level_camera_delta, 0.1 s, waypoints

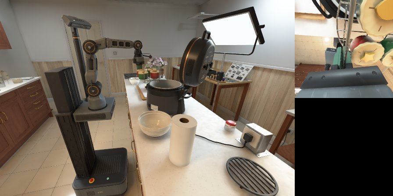R -67 187 1039, 5 100 3, 45 0 -89, 4. Base. Camera 545, 0 40 92, 100 1 0

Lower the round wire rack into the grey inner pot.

R500496499498501497496 B506500508
